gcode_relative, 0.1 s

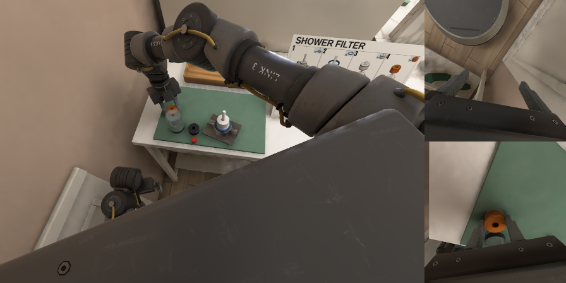R 577 -35 831, -20 -4 -98, 16 -99 0, 42. L 335 186 665, -4 5 -100, 16 99 4, 110. Camera 107 -23 1438, 40 -16 -90, -38 -93 0

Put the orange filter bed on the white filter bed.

T1 G91 G1 X-0.1 Y-0.4 Z15.4 A0.0 B0.0 C0.0 S32.7
